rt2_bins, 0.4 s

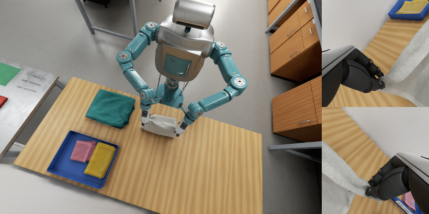R 631 -76 1049, -1 0 -100, 100 9 -1, 1, tips 14 34 126, 20 51 126, 4 50 125. L 626 142 1053, -1 0 -100, -97 23 1, 2, tips 13 -35 126, 22 -53 126, 3 -51 126. Base. Camera 830 26 1887, -37 -4 -93, -30 95 7

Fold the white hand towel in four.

0 152 130 105 129 127 124 255 128 128 128 128 128 128 128 128 128 152 130 104 129 126 126 255 128 128 128 128 128 128 128 128 128 128 128 128
